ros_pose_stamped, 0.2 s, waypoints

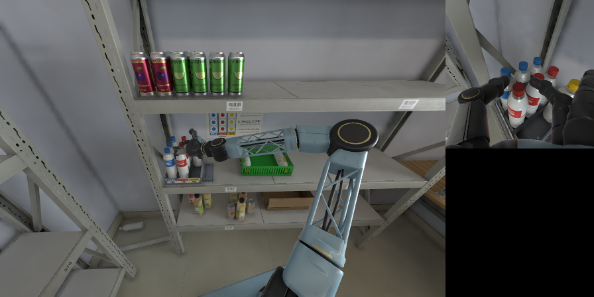R 771 216 1189, 73 63 -28, 65 -76 0, 39, tips 0 -32 176, 30 123 158, 0 30 178, -30 123 158. Base. Head -15 34. Camera 25 180 1651, 80 -22 -56, -27 -96 0
pose: {position: {x: 0.7706, y: 0.2164, z: 1.1892}, orientation: {x: -0.749, y: -0.279, z: -0.564, w: 0.208}}
gripper: {position: 0.0388}
thumb: {thumb_x: 0.0000, thumb_y: -0.0322, thumb_z: 0.1760}
index: {index_x: 0.0303, index_y: 0.1233, index_z: 0.1583}
middle: {middle_x: 0.0000, middle_y: 0.0299, middle_z: 0.1779}
ring: {ring_x: -0.0303, ring_y: 0.1231, ring_z: 0.1585}
base: {forward: 0.0000, left: 0.0000, turn_left: 0.000}
head: {pan: -0.270, tilt: 0.595}

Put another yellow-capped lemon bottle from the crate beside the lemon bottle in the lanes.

pose: {position: {x: 0.7497, y: 0.1851, z: 1.2153}, orientation: {x: -0.724, y: -0.290, z: -0.578, w: 0.239}}
gripper: {position: 0.0499}
thumb: {thumb_x: 0.0000, thumb_y: -0.0375, thumb_z: 0.1760}
index: {index_x: 0.0303, index_y: 0.1256, index_z: 0.1567}
middle: {middle_x: 0.0000, middle_y: 0.0353, middle_z: 0.1779}
ring: {ring_x: -0.0303, ring_y: 0.1249, ring_z: 0.1566}
